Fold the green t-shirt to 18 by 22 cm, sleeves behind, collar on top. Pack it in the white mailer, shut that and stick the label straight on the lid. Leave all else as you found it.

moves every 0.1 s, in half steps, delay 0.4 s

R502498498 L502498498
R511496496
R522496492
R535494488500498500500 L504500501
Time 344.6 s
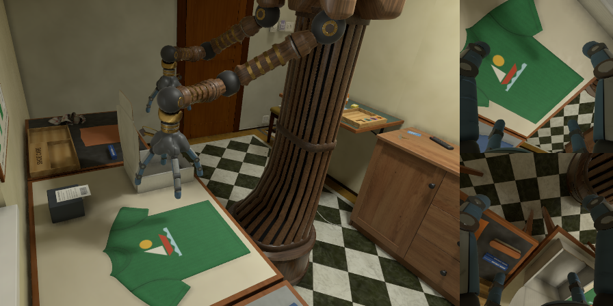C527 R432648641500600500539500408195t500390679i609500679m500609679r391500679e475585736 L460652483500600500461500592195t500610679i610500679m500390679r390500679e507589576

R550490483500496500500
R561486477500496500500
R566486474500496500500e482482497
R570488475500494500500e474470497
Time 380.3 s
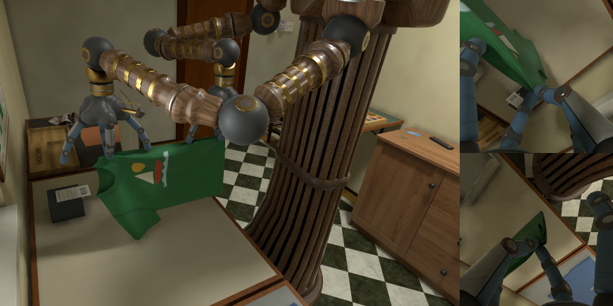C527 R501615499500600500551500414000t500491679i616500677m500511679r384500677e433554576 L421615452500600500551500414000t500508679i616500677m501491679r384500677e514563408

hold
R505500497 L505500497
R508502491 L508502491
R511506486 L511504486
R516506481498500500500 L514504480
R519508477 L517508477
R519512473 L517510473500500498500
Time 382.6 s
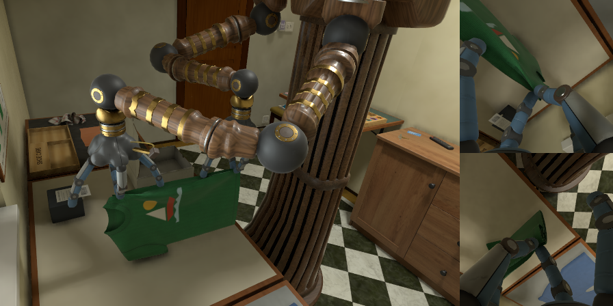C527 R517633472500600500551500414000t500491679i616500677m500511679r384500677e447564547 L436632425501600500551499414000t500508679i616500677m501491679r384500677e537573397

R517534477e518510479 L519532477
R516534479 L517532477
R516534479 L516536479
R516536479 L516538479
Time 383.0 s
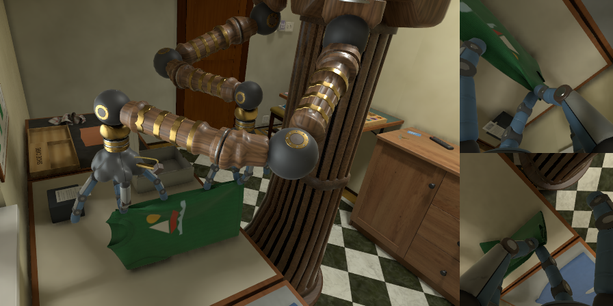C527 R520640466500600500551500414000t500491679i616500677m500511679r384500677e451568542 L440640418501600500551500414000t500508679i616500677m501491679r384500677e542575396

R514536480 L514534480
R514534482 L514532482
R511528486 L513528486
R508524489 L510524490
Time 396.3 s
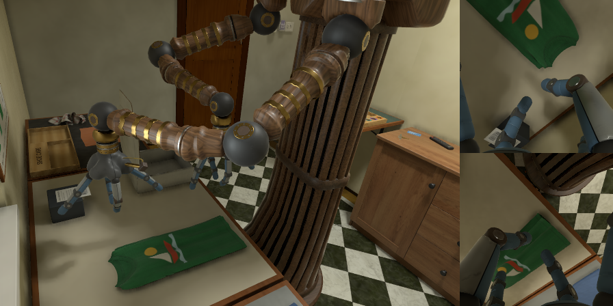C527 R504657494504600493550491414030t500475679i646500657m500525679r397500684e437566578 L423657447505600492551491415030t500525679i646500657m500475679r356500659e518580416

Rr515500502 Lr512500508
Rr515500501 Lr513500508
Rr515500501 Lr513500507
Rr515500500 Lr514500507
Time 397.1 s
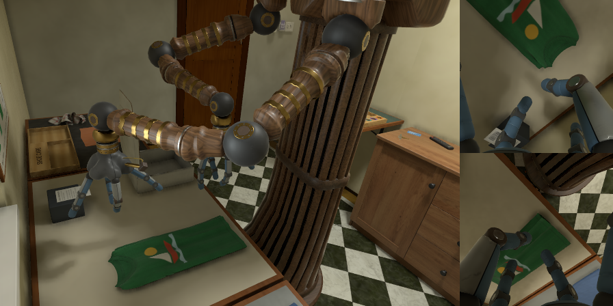C527 R504657494504600493550491414030t500475679i646500657m500525679r432500690e437566578 L423657447505600492551491415030t500525679i646500657m500475679r384500679e518580416

R502498502500498500500r514500497 L504498501500502500500r515500504
R498500502500496502500r514500497 L509500496500504500500r515500504
R496500499500494502500r514500496 L516500489502506500500r515500503
R492502499500490500500r514500496 L524500480502510500500r515500502
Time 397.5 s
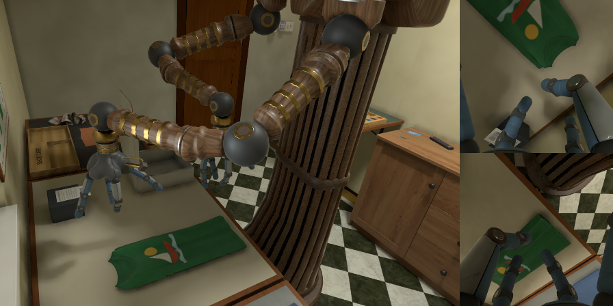C527 R504657494504600493550491414030t500475679i646500657m500525679r450500689e437566578 L423657447505600492551491415030t500525679i646500657m500475679r400500686e518580416

R490502498500486500500r514500495 L532500473502514500500r515500502
R486502497498484502500r513500495 L539502467502516500500r515500501
R482504497498480502500r513500494 L546504462502520500500r515500501
R478506496498476502500r513500494 L553506457504524501500r515500500e554502461
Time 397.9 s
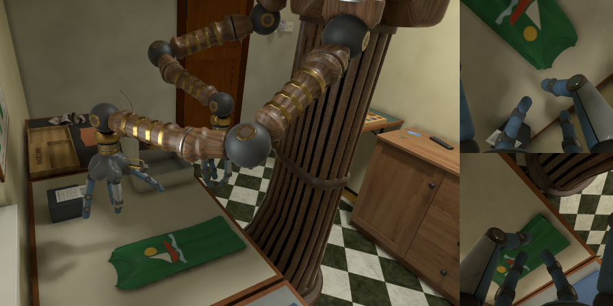C527 R503658494504600493554492416030t500475679i646500657m500525679r467500685e436565578 L425658445504600493548492413030t500525679i646500657m500475679r418500690e521581413

R479506494498474502500r513500493 L558506454504526501500r515500500e558500460
R477506494498474502500r512500493 L558506454504526501500r515500499e560500465
R477508494498474502500r512500492 L555508458504526501500r515500498
R474508495497474504500r512500492 L554508461504526501500r515500498
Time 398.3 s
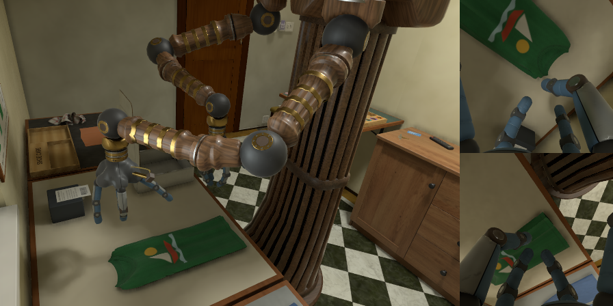C527 R499659493504600492565491425030t500475679i646500657m500525679r483500679e435561578 L434659437503600494535493406030t500525679i646500657m500475679r436500692e533583406

R474508495499474504500r511500492 L551508465504526501500r515500497
R477510494500474502500r511500491 L548508471504526501500r515500497
R477510492498474502500r510500491e495480493 L548510474504526499500r514500496
R475510491498474502500r510500490 L545510480504526501500r514500496
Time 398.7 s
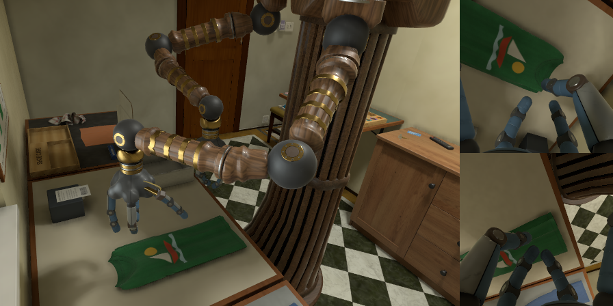C527 R494661491505600492579491440030t500475679i646500657m500525679r497500670e434557578 L446661427500600496515497401030t500525679i646500657m500475679r454500690e548583398

R475510493498474502500r510500490 L542510484504526501500r514500495
R477512494498474502500r509500490 L540510491504526501500r514500495
R477510492498474502500r509500490 L537510499504526501500r514500494
R475510491497474504500r508500489 L536510505502526500500r513500494
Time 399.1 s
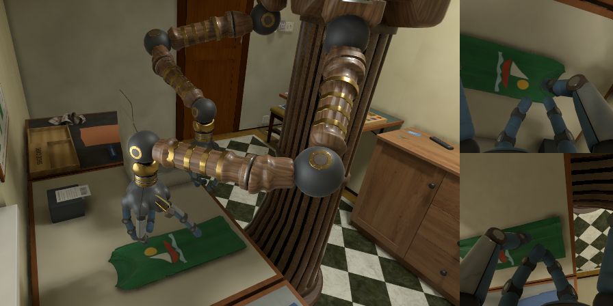C527 R488663489505600492590492457030t500475679i646500657m500525679r510500660e433553576 L457663420499600500494500400031t500525679i646500657m500475679r471500687e560583394

R475512491497474504500r506500491 L533510506502526502500r513500493
R476514489498474502500r504500493 L531514508502526502500r513500493
R476514487498474502500r502500494e501490486 L531514508502526502500r512500492e522492492
R476516487497474504500r501500495 L531514508501526504500r512500492
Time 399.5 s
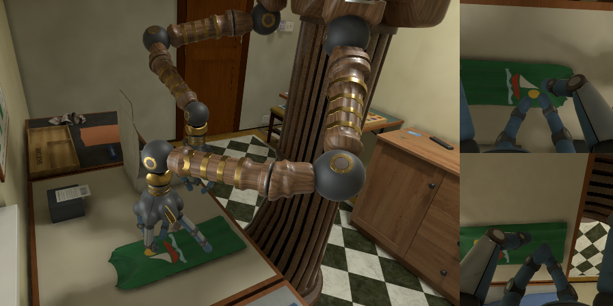C527 R483666487505600492597493477030t500475679i646500657m500525679r521500648e432551574 L465666418498600503474502403031t500525679i646500657m500475679r487500681e568583391

R478516486497474504500r501500495 L533514510501526504500r512500491
R478516486498474502500r501500495 L533516510502526502500r511500491
R477516483498474502500r501500495 L531516510502528502500r510500491
R477518483497474504500r501500495 L529518510502526502500r507500493
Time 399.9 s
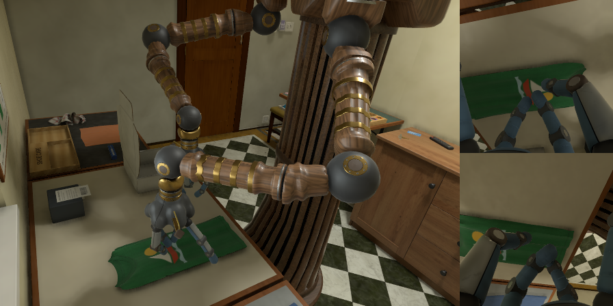C527 R477669484505599491600494497030t500475679i646500657m500525679r526500638e433549571 L472669420497600505455503411031t500525679i646500657m500475679r502500672e575581390

R477518483497474504500r500500496 L529518510502526502500r505500494
R477520481497474504500r500500496e506500481 L531520510502526502500r504500495
R477520481497474504500r500500496 L530518512501526504500r503500495
R481518482498476502500r500500496 L526518511501524504500r503500495
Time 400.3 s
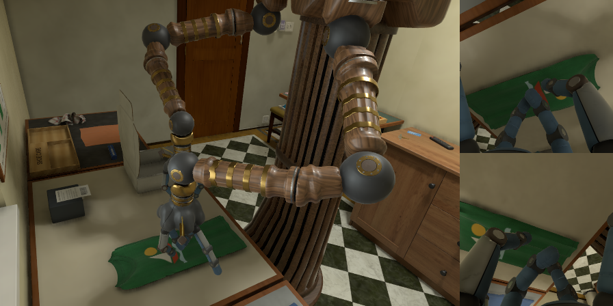C527 R472673479506599491598496518030t500475679i646500657m500525679r527500632e434549568 L479673421495600506437502422031t500525679i646500657m500475679r515500662e581581389

R483516484498480502500r500500496 L522516510502522502500r502500496
R484512487498482502500r500500496 L519512508502518500500r502500496
R490510490498486502500r500500496 L517510507502514502500r502500496
R493508493498490502500r500500496 L513508507500510502500r502500496
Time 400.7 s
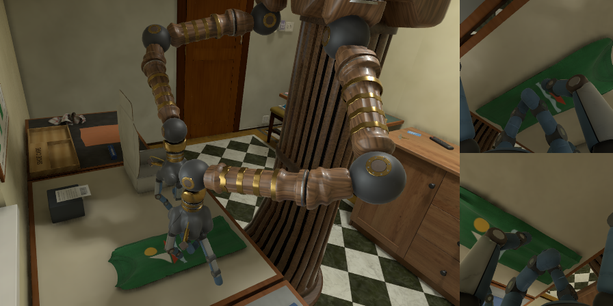C527 R466678475506599491593498537030t500475679i646500657m500525679r527500627e435550564 L485678423494599509423501436031t500525679i646500657m500475679r520500655e586580388

R494506497498492502500r500500496 L509506506500508500500r502500496
R496502499r499500496 L505502505r502500496
Rr499500496 Lr501500496
Rr499500496 Lr501500496
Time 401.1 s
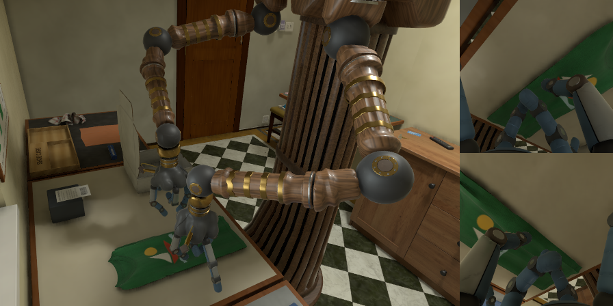C527 R463681471506599490587499549030t500475679i646500657m500525679r527500623e436552562 L489681425494599510415500447031t500525679i646500657m500475679r522500650e588579388

Rr499500496 Lr501500496
Rr499500496 Lr501500496
Rr500500498 Lr501500496
R502500498r500500499 L499500508r501500496
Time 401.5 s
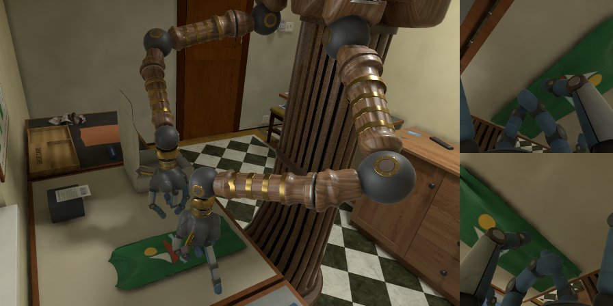C527 R462682471506599490586500551030t500475679i646500657m500525679r526500617e436553561 L490682425494599511414500449031t500525679i646500657m500475679r524500645e588579388

R507506493 L493504515r501500496
R510512488 L490510522r501500496
R513516484e513512472 L487514524r501500496
R513520484 L487518524500500502500r501500496
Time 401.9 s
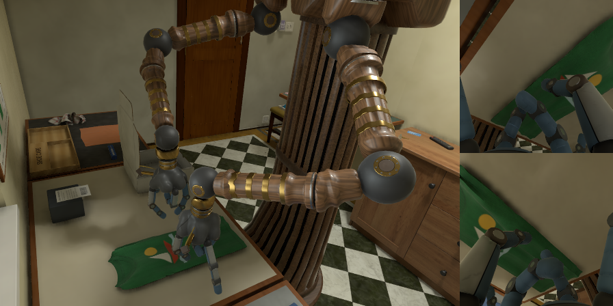C527 R463682470506599490586500551030t500475679i646500657m500525679r526500613e437553561 L489682425494599511414501449031t500525679i646500657m500475679r526500640e588579388

R510522488 L490520522r500500496
R510524492 L495524517r500500496
R505524497 L496526509r500500496
R502524500 L499524506r500500496
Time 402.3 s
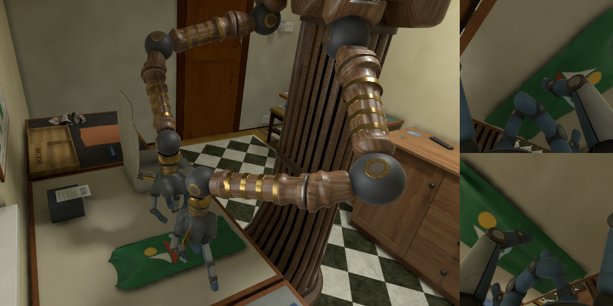C527 R465686467506599490586500551030t500475679i646500657m500525679r526500613e439555557 L486686430494599511414500449031t500525679i646500657m500475679r527500635e584583390

R502522500 L501522506r500500495
R502514500 L501514504r500500495
Lr500500495
L500500502r500500495
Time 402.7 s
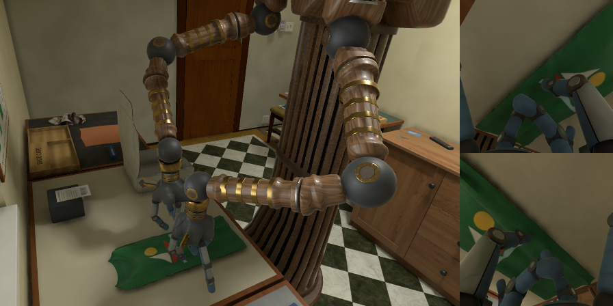C527 R466692465506599490586500551030t500475679i646500657m500525679r526500613e441560555 L485692432494599511414500449031t500525679i646500657m500475679r527500630e582586392

Lr500500495
L502498502r500500495
R502500502 Lr500500496
R502502502 L502500502r499500496
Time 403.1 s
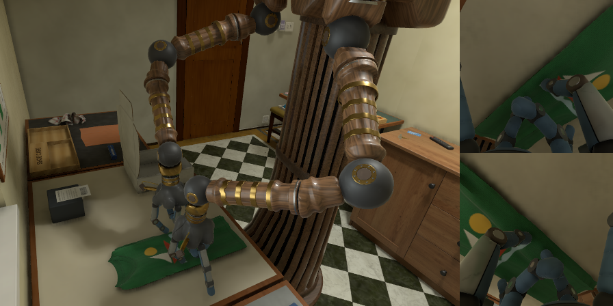C527 R466694465506599490586500551030t500475679i646500657m500525679r526500613e442561554 L485694432494599511414500449031t500525679i646500657m500475679r527500624e582587392

R502504502 L500504502r499500496
R502504502 L500504502r499500496
R502504502 L501504504r499500496
R502504502 L501504504
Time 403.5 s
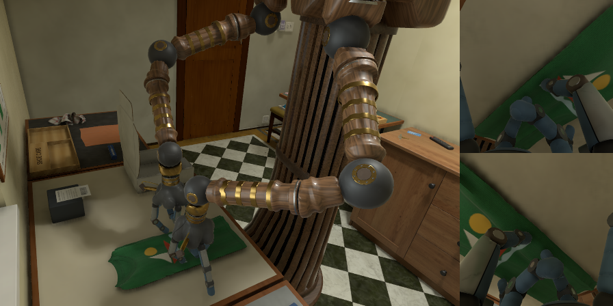C527 R466694465506599490586500551030t500475679i646500657m500525679r526500613e442562554 L485694432494599511414500449030t500525679i646500657m500475679r527500618e582587392

R502504502 L500504502r500500499
R502504500 L500504502
R502504500 L501504504
R502504502 L501504504
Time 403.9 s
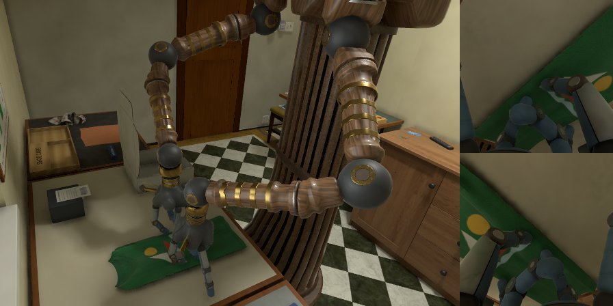C527 R466696465506599490586500551030t500475679i646500657m500525679r526500613e443563554 L485695433494599511414500449030t500525679i646500657m500475679r526500613e582588393

R500504502 L502504502
R502504502 L502504502
R502504502 L502504502
R502504502 L502504502
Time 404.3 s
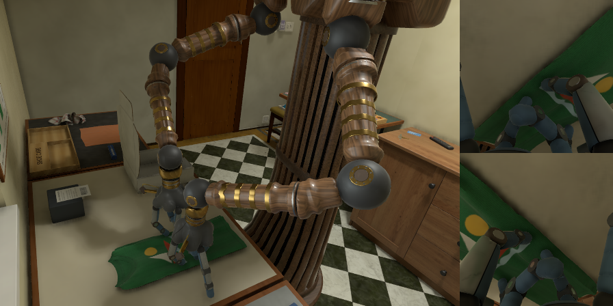C527 R466697465506599490586500551030t500475679i646500657m500525679r526500613e443564554 L485697433493599511414500449030t500525679i646500657m500475679r526500614e581588393

R502504502
R502504500 L501502504
R502504500 L501502504
R502504502 L502502502
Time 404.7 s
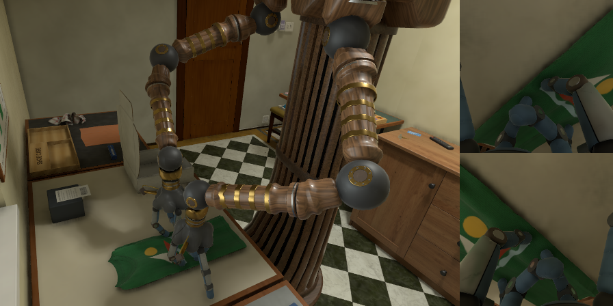C527 R466698465506599490586500551030t500475679i646500657m500525679r526500613e444565553 L485698433493599511414500449030t500525679i646500657m500476679r526500614e581589394

R502506502 L500504502
hold
L500502502
hold
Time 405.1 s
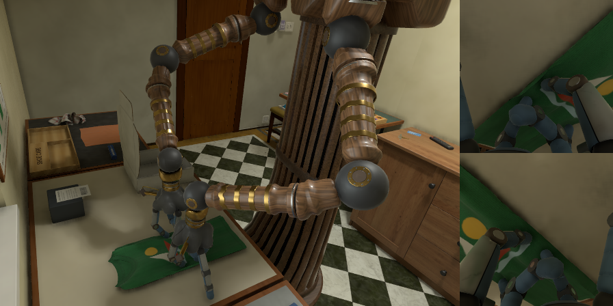C527 R466699465506599490586500551029t500476679i646500657m500525679r526500613e444566553 L485699433493599511414500449030t500525679i646500657m500476679r526500614e581589394

L502502502
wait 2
Rt500507501m500494500
hold
Rt500508501m500494500
Rt500511497m500494499
Rt500513495m500494499
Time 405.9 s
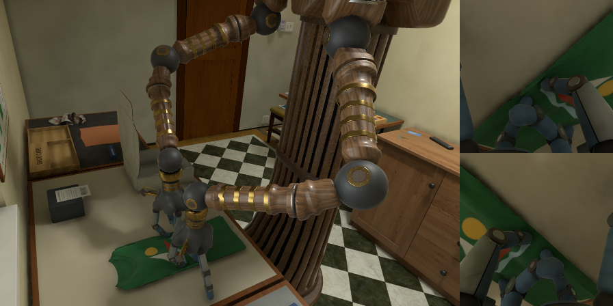C527 R466699464506599489586500551028t500476678i646500657m500524678r526500613e444566553 L485699433493599511414500449029t500525679i646500657m500476679r526500614e581589394

Rt500512495m500494500
Rm501494499
Rm501493499
Rm501491497
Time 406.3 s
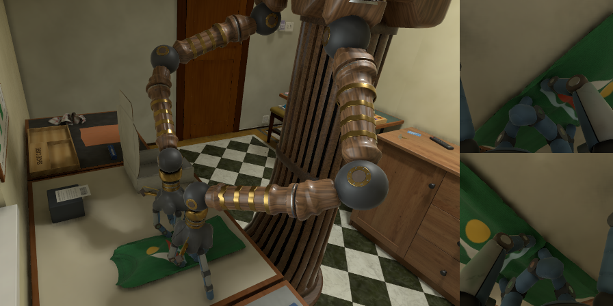C527 R466699464506599489586500551009t500488678i646500657m499517678r526500613e444566553 L485699433493599511414500449029t500525679i646500657m500476679r526500614e581589394

hold
Rm501490495
Rm501490495
hold
Lt500491499m500506500
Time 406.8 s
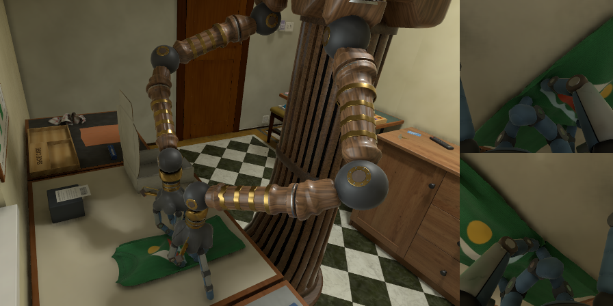C527 R467699464506599490586500551000t500493677i646500657m499513679r526500613e444566553 L485699433493599511414500449029t500525679i646500657m500476679r526500614e581589394

Lt500493501
Lt500492501m500506500
Lt500490498m500506499
Lt500487496m500506500
Lt500487495m500506499
Lt500491496m500507498
Lm500509497
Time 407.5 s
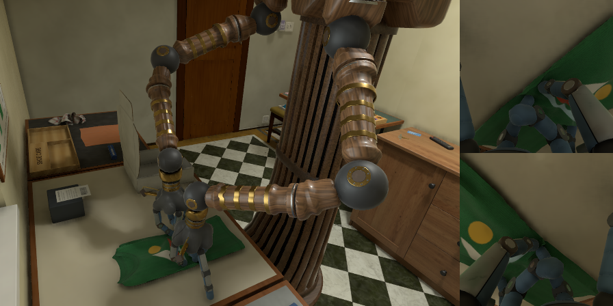C527 R467699465506599490586500551000t500493677i646500657m499513679r526500613e444566553 L485699433493599511414500449015t500516679i646500657m500482679r526500614e581589394

hold
Lm500510496
Lm500511495
hold
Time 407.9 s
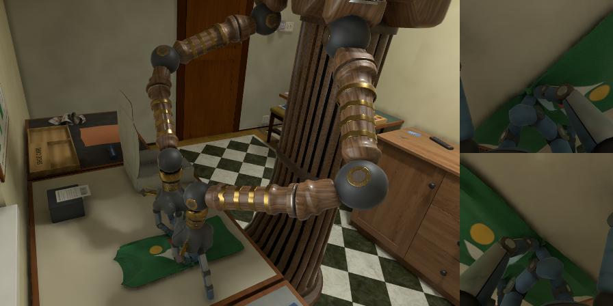C527 R467699464506599490586500551000t500493677i646500657m499513679r526500613e444566553 L485699433494599511414500449001t500506676i646500657m500486679r526500614e581589394

hold
R500498502 L500496500
R500492502 L500490500
R500484502 L500484500
R499476504 L502476502
R501474504 L502474502
R502474502 L502474502
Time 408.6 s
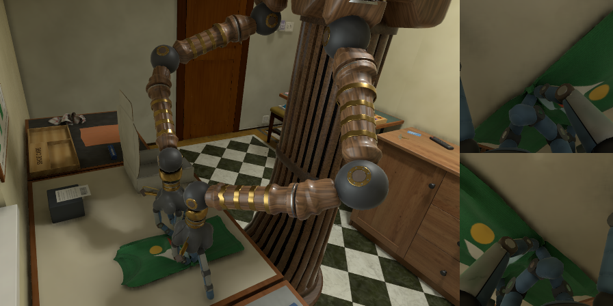C527 R466699464506599490586500551000t500493677i646500657m499513679r526500613e444565553 L485698433494599511414500449001t500507677i646500657m500487679r526500614e581589394

R502474502 L500474502498500500500
R500476502e496484497 L500476500
R500476502 L502476502
R500476502 L502476502
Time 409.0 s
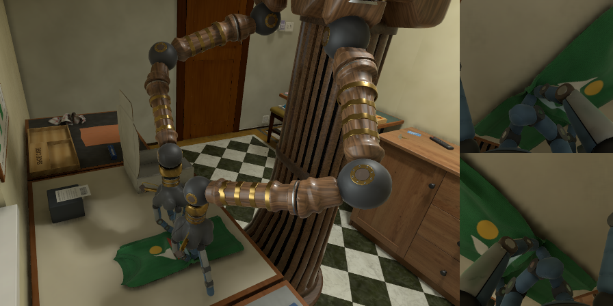C527 R466693465506599490586500551000t500493677i646500657m499513679r526500613e442562555 L485693433493599511414500449001t500507677i646500657m500487679r526500614e582587392

R502480502 L502480502
R502484502 L502484502
hold
hold
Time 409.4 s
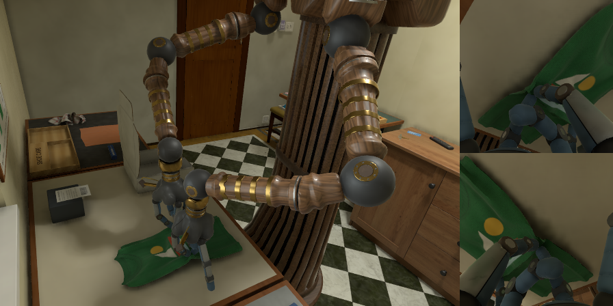C527 R466688465506599490586500551000t500493677i646500657m499513679r526500613e441558555 L485688433494599510414500449001t500507677i646500657m500487679r526500614e582584391

hold
hold
hold
hold
